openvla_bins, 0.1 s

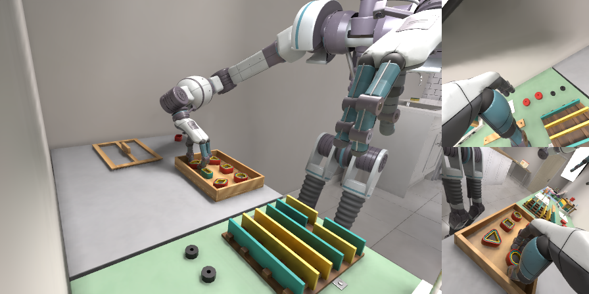R -94 57 944, -6 94 34, 73 28 -63, 38, tips 21 28 153, 34 86 154, 9 87 154. L 221 -24 357, -7 94 34, 77 -16 61, 119, tips 22 14 152, 30 -130 154, 6 -130 154. Base. Camera 416, 7 -94 -34

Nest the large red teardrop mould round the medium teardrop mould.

128 128 128 128 128 128 85 128 127 128 128 129 128 128 128 128 128 128 128 128 128 128 255 128 128 128 128 128 128 128 128 128 128 128 128
